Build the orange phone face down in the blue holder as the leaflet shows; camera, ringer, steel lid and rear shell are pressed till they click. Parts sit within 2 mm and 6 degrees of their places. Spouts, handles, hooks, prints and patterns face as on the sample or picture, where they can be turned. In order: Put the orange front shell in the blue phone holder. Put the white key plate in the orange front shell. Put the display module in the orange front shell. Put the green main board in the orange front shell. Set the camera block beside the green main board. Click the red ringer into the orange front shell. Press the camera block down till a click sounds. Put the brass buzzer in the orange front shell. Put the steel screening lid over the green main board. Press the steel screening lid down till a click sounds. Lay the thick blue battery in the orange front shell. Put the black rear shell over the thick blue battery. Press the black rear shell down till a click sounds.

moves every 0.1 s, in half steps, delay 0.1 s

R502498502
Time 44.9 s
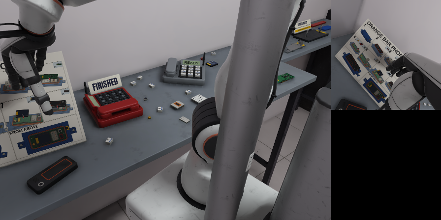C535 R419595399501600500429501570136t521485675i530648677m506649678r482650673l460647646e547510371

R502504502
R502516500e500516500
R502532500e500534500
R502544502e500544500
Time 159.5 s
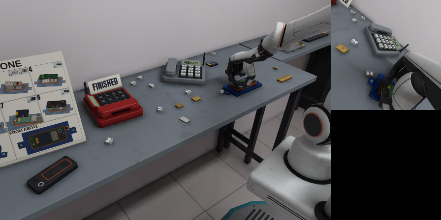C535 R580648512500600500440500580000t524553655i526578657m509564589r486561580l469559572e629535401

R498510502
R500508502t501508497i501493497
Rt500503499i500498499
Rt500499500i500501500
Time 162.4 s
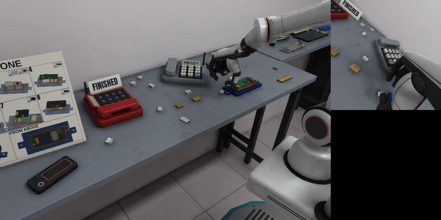C535 R557643504501600500436501577021t524536654i524597656m509561605r486557594l469556585e633535403

R417512443499494504500
R422512436499494504500
R427514429498492502500
R436516424498492502500
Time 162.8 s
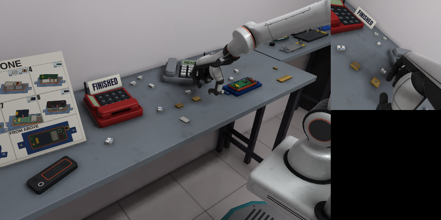C535 R540646490501600500432501574021t524537654i524597656m509561605r486557594l469556585e634534408

R443516418498494502500
R451514413498494502500
R456514410498492502500
R463514415
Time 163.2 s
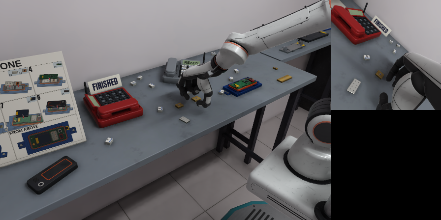C535 R529649475501600501429500571021t524537654i524597656m509561605r486557594l469556585e635534410

R468514422496494503500
R477512437
R486508456
R494504477498498500500
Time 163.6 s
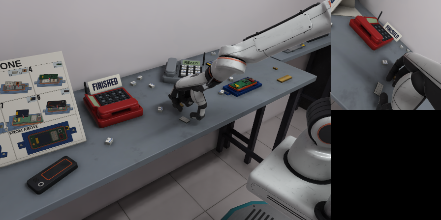C535 R522651458500600501427500568021t524537654i524597656m509561605r486557594l469556585e635534413

R499502494498498500500
hold
hold
hold
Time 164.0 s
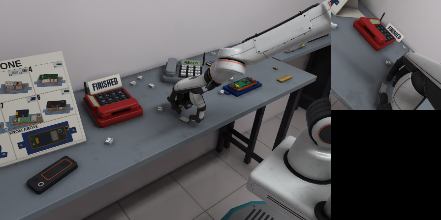C535 R522652458500600500426500568021t524537654i524597656m509561605r486557594l469556585e635534413

hold
R500500500
R500506500
R498510500500498500500
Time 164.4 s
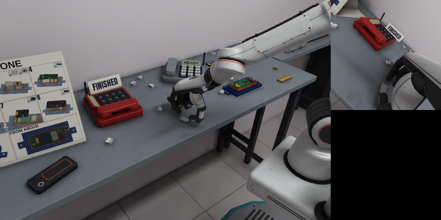C535 R522652457500600500426500568021t524537654i524597656m509561605r486557594l469556585e635534413

R498510500
R500508502
R500508502
R500510502
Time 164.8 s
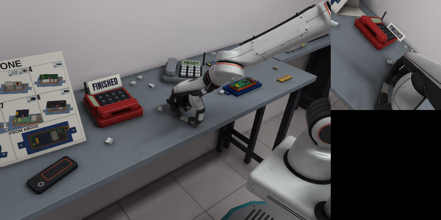C535 R522655458500600500426500567021t524537654i524597656m509561605r486557594l469556585e633534414

R500510500500498500500
R502510500
R502510500
R502510500
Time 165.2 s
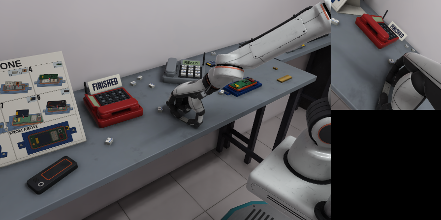C535 R521657458500600500425500566021t524537654i524596656m509561605r486557594l469556585e631534414

R502498500
hold
hold
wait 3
Rt500505500i500497500
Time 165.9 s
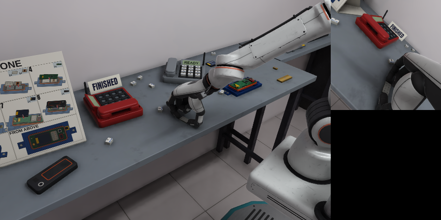C535 R521657458500600500425500566021t524537654i524597656m509561605r486557594l469556585e631534414

Rt501506500i501491500
Rt500505500i500496500
Ri500496500
Rt500499499i500499499
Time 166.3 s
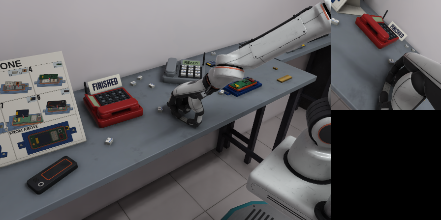C535 R521657458500600500425500566014t524541655i524592656m509561605r486557594l469556585e631534414

Rt500501499i500497499m500500497r500501497l501500497
Rm500499495r500500496
Rt501504499i501496499r500500496l501501496
Rm500500495r500500496l501501496
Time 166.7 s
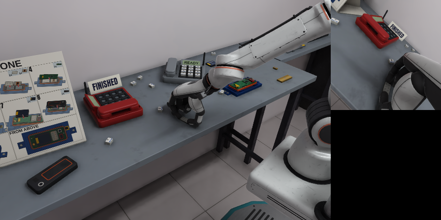C535 R521657458500600500425500566014t524540654i525591656m509561601r486557590l470556581e631534414

Rt501505499i501495499m500500495r500500496
Rt501506498m500500496r500501496l500501497
R500496502t501507498i501494498m500500496r500501496l500501497
R502484502m500500496r499501496l500501497
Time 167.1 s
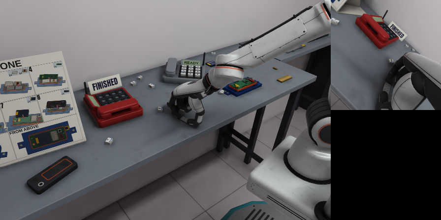C535 R521656458500600500425500566014t524540655i525591657m509561595r486558585l470558577e631534414

R506472509
R516468532500502500500m500501497r499501497l500501497
R528472556500504500500
R537480577500506500500
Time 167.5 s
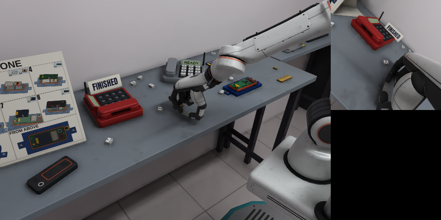C535 R525650464500600500426500567015t524540655i525591657m509562591r486558581l469559573e636534412

R546488590500506500500m500502498r500502499
R552492592502506500500
R556492592502508500500
R560492591502508500500r500502499
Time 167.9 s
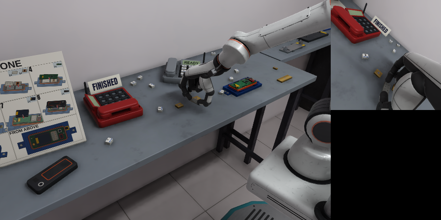C535 R535648483499600499429500571015t524540655i525591657m509564589r486560580l469559573e634534409

R566492588502506498500
R569492582502506498500
R574494577504508497500
R581494571504508497500
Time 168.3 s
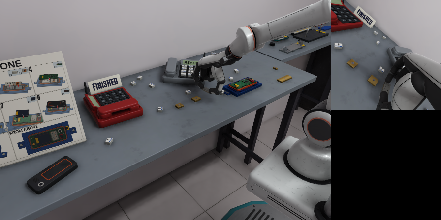C535 R550647502499600499433500574015t524540655i525591657m509564589r486561580l469559573e631534408

R586494564502506498500
R592494561502506498500
R593496555502508498500
R594498549502508498500
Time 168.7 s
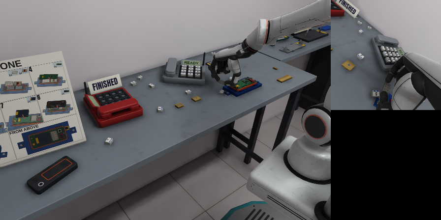C535 R569645515499600499437500578015t524540655i525591657m509564589r486561580l469559573e628534407

R593500543501506496500
R592500539501506496500
R581502533500506498500
R561508524
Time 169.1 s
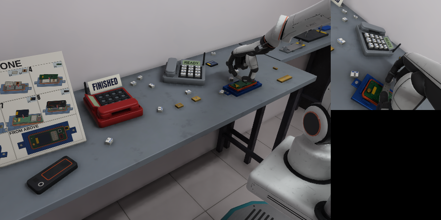C535 R588645524498600500441499580015t524540655i525591657m509564589r486561580l469559573e625534409

R543512515499502496500
R519508507
R504502501
hold
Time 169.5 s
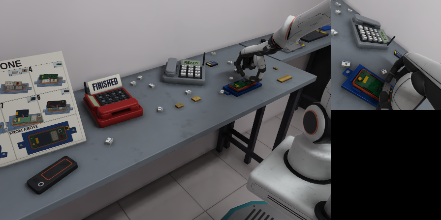C535 R593647526499600499441500581015t524540655i525591657m509564589r486561580l469559573e625534411

hold
R500500498500500500500
R500504498497500505500
R502508498495502509500
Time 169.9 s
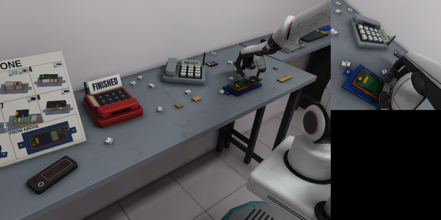C535 R593647526499600499441500581015t524540655i525591657m509564589r486561580l469559573e625534411

R502510498495502507500
R500508498497500505500
R500508500
R500510500
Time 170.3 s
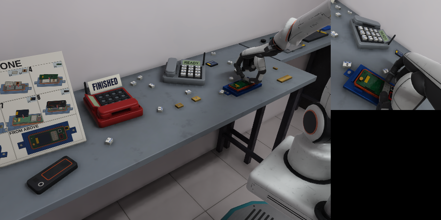C535 R593649525494600496442500581015t524540655i525591657m509564589r486561580l469559573e625534414

R500510498
R500510498
R500510500
R500498500
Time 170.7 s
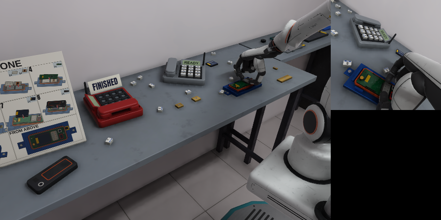C535 R593650525494600497442500581016t525540655i525591656m509564589r486561580l469559573e625534415

hold
R500500498
hold
hold
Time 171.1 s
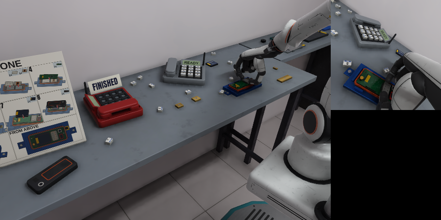C535 R593650525495600496442500581016t525540655i525591656m509564589r486561580l469559573e625534415

hold
Rt500504499i500497499
Rt500501500i500499500
Rt500499500i500501500
Rt500498500i500502500
Rt500497500i500503500
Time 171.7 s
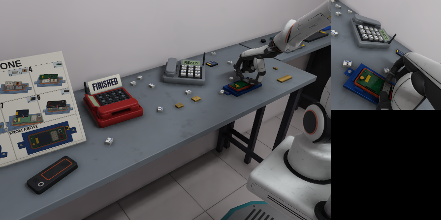C535 R593650525495600496442500581016t525540655i525591656m509564589r486561580l469559573e625534415

Rt500497500i500504500m500499503r500499502l500499502
Ri499503500m500499508r500497505
Rt499500500m500499508r500495506l501497507
Rm500500509r500498508l501499504
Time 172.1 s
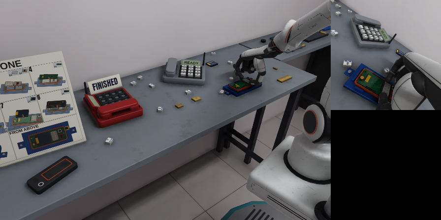C535 R593650525495600496442500581021t524537655i524595657m509562595r486559583l469558575e625534415

Rm500500508l500499503
Rm500500506r500501505l500500502
Rr500500503l500500502
Rm500500502r500500503l501500502
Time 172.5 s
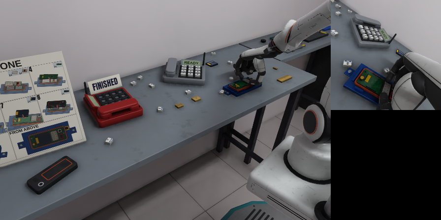C535 R593650525495600496442500581020t524538655i524596657m509562604r486558591l469556580e625534415

Rl501500502
Rr500500502l501500502
R502496500l500500502
R502490500l500500502
R500488500t501505500i501495500l500499502
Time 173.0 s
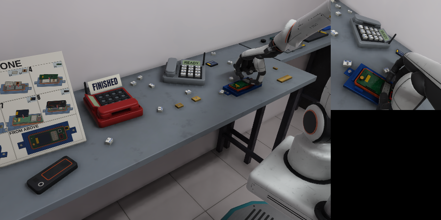C535 R593649525495600496442500581020t524538655i524596657m509562605r486557594l469556583e625534414

R502492500t500511500i501489500
R504498501t500501499i500498499m500500499r500500499
Rt500497500i500499500m499500500r499500500
R502500502t500499500i500496500
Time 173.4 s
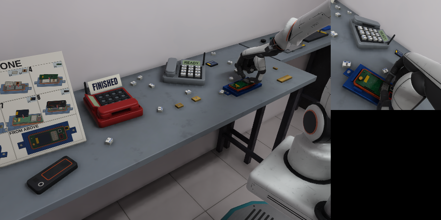C535 R594648525495600496442500581012t524543654i525590656m509562605r486557594l469555585e625534414

R504498501t500503500i500496500
R504502501t500506500i500496500
R502512500t500505500
R500518500i500498500
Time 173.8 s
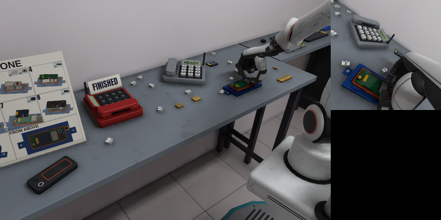C535 R594649526495600496442500581007t524546655i525587657m509562605r485557594l469555585e625534414

R500520498t500498500i500499500
R500526498t501500500i501498500m500500499r500500499l501500499
R500532498t501502499i501496499m500500495r500500496l501501496
R501534496t500504500i500495500
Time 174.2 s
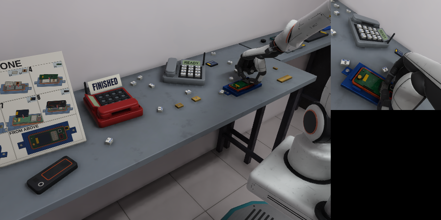C535 R594650527494600497442499582005t525547652i526584654m509562603r485557592l470556583e624533416

R501538494m500500495r500500496l501501496
R499540494t500504501i500497501m500500496r500500496l501501496
Rm500500496r500501496
R499530494t500501503i499501503
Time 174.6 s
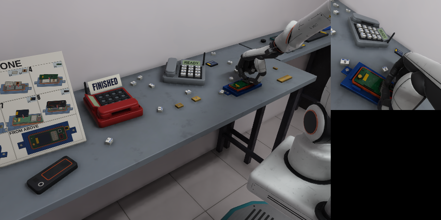C535 R594651527494600497442499582000t525551649i527578651m509562597r486557587l470557578e624533417

R499512492t500496504i498506504m500500503r500500502l501499502
R499498494t500493505i498510505m500502505r500498504l500499502
R499488494t500491504i498511504m500501506r500498505l500499502
R500484498t500491504i498510504m500500503r500500503l500499502
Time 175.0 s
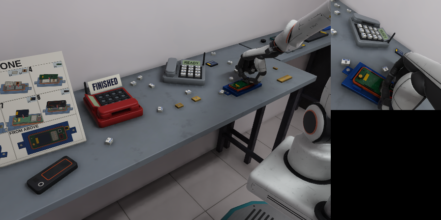C535 R594650526494600496442500581004t525548653i526585654m509563600r486556589l470556580e625534416

R500488500m500500503r500500503l500500502
Rt500499500i500501500m500500503r500501502l500500502
Rr500501502l501500503
Rm500499502
R500494500
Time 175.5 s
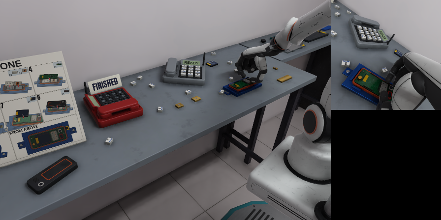C535 R594648526495600496442500581013t524542654i525591656m509562605r486557594l470556583e625534414

R498482500l500500501
R492476512t499494500i499505500
R481482532500498500500t499491500i499508500
R469492554500498498500
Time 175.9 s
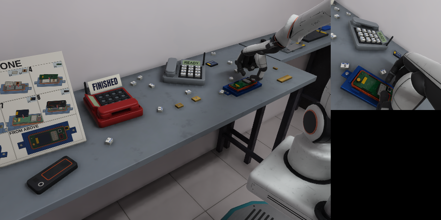C535 R593645528495600496442500581017t524539654i524594656m509562606r486557594l470556585e625534416

R460502572500498498500
R453510581502496500500
R449512584504496499500
R449512584504498499500
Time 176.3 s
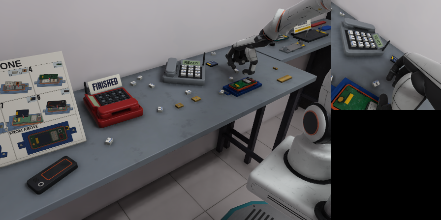C535 R585645541496600495440501580025t523534654i524599656m509562606r486557594l470556585e623534429

R449512584506498499500
R452512585506498499500
R451510583506498499500
R453510581506498499500
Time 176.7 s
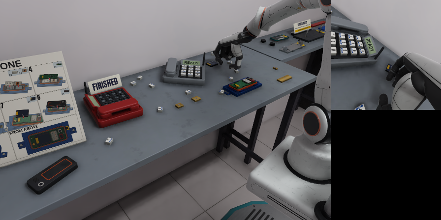C535 R575648560498600497438502579025t523534654i524599656m509562606r486557594l470556585e618540448

R456508574506498499500
R462506563504498501500
R470504548504498501500
R483502531
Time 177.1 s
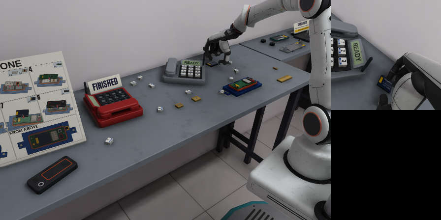C535 R564651578500600498436502577025t523534654i524599656m509562606r486557594l470556585e612549465

R494498511
hold
R500498498
hold
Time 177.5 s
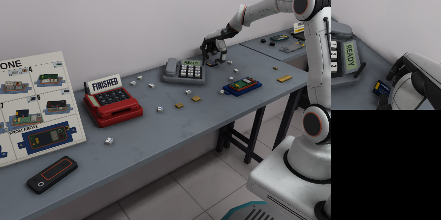C535 R562651581500600499436501577025t523534654i524599656m509562606r486557594l470556585e612550466

hold
R499502496502502500500
R499506496502506500500
R499508496500506500500
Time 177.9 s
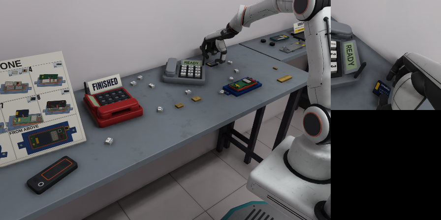C535 R562652581500600500437500577025t523534654i524599656m509562606r486557594l470556585e612549466

R499508496500504500500
R499510496500504500500
R499508496
R500508498
